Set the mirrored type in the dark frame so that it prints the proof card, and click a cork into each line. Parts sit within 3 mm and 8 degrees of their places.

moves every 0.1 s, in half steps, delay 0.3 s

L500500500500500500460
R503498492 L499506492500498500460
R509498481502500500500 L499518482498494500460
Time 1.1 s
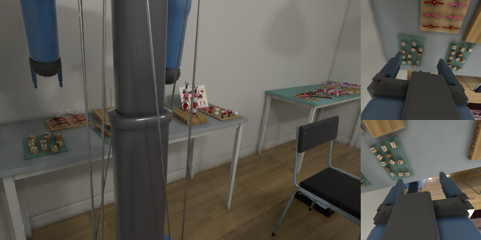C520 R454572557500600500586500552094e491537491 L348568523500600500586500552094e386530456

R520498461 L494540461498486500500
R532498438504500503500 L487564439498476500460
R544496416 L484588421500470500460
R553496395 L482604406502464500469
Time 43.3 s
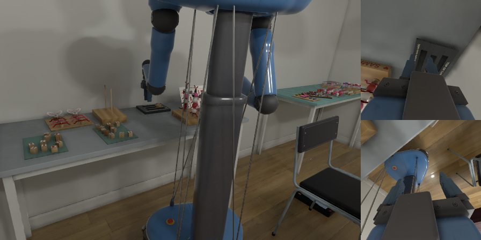C520 R581609574500600500597500523094e599565497 L447607625500600502437498577032e472568550

L424500375503484505500
L427500373501486504500
L429500373501486506500
L427500373499486506500
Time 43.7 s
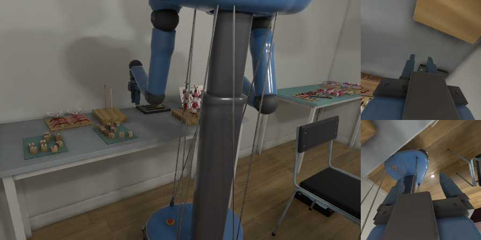C520 R581609574500600500597500523094e599565497 L431605597496600508429492570032e474574530

L425500373497486504500
L424502375495486503500
L424500375495486503500
L423500374495484503500
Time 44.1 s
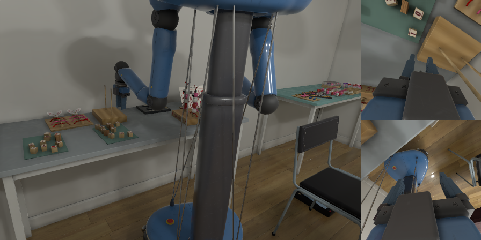C520 R581609574500600500597500523094e599565497 L415605569493599508422489562032e478576519

L420498376493484503500
L420498376494486501500
L421500374494486499500
L423504374494484497500
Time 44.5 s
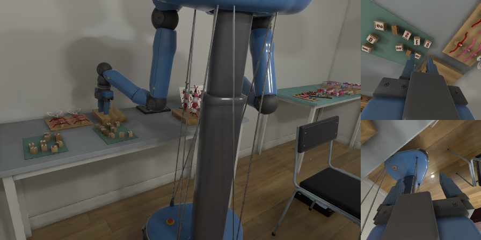C520 R581609574500600500597500523094e599565497 L398605542490599504416489553032e475576518

L428508377497484493500
L439512385497486491500
L449518399498488490500
L456524416499490492500
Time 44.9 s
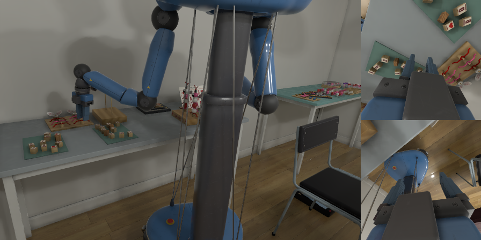C520 R581609574500600500597500523094e599565497 L382606514493600501410494543032e461573515

L464532436499492494500
L471540453498494498500
L479540468
L490530484
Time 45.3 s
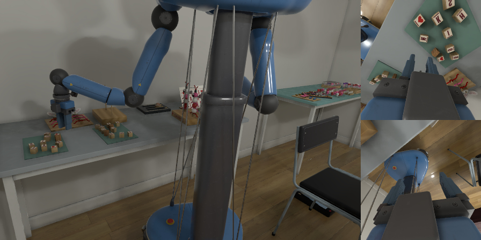C520 R581609574500600500597500523094e599565497 L373611496500600500407500536032e449569509

L497518495
hold
hold
L500500500
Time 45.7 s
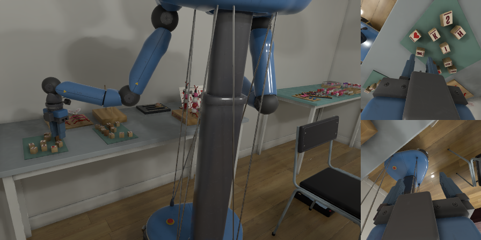C520 R581609574500600500597500523094e599565497 L370618491500600500406500535032e447568507

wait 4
L502504498
L505508497
L505510497
L503512496500502500500
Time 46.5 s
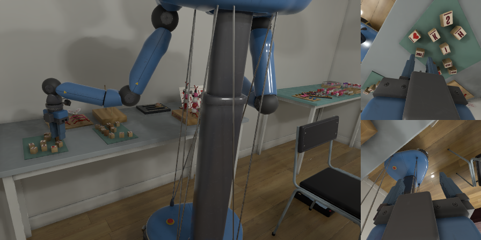C520 R581609574500600500597500523094e599565497 L370619491500600500406500535032e448568507

L502518498
L502524500
L500520500
L500512500
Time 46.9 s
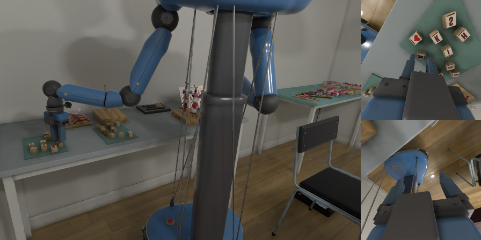C520 R581609574500600500597500523094e599565497 L370622491500600500407500536032e448569507

L498506500
hold
hold
hold
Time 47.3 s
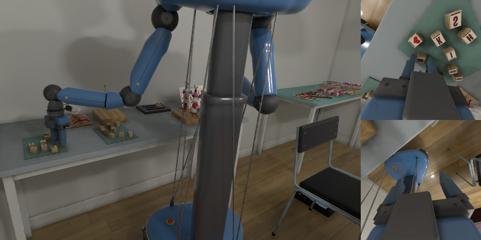C520 R581609574500600500597500523094e599565497 L370625491500600500407500536032e449569507

L502498500500500500486
hold
L500500500
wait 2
L500500500500500500494
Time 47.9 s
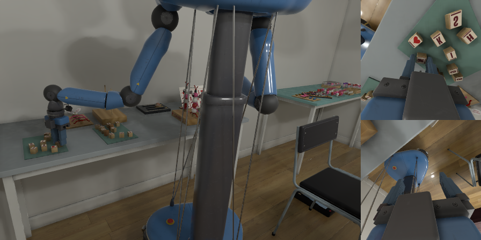C520 R581609574500600500597500523094e599565497 L371625491500600500407500536023e449569507

L500492500
L500478500
L503460507500504500500
L511442518500512500500
L524438540500528500500
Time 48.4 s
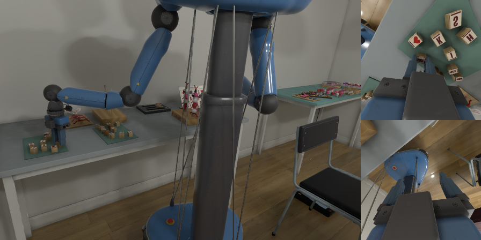C520 R581609574500600500597500523094e599565497 L371624491500600500407500536023e449569507

L538446567500548502500
L550460593499566506500
L557472612499580508500
L564484621499586508500
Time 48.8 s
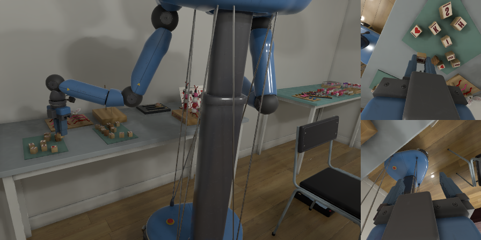C520 R581609574500600500597500523094e599565497 L374611497499600499414499550023e453571511

L568492622499588508500
L570496622499586506500
L572498621497586504500
L574500623498586502500
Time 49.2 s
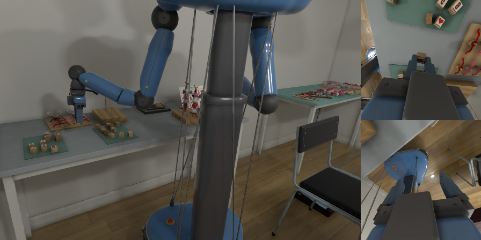C520 R581609574500600500597500523094e599565497 L387606522492600500458497591023e468575517

L574500623498584502500
L574498625500582502500
L571498627500580500500
L569498626498580500500
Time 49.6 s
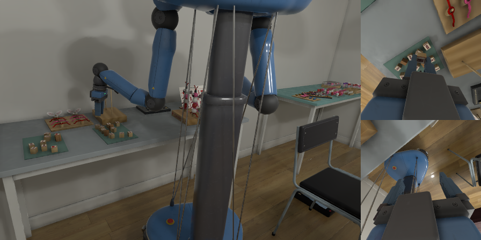C520 R581609574500600500597500523094e599565497 L403605549490599503522499597023e478576518

L567496628498580502500
L565496630500582502500
L565496630498582500500
L567494628496582499500
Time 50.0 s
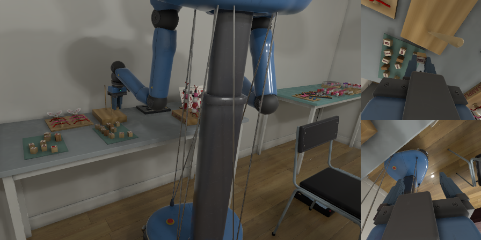C520 R581609574500600500597500523094e599565497 L418604577492599507575502566023e476576523

L567494626494584499500
L570498624492586499500
L572500623490586498500
L569504618490584498500
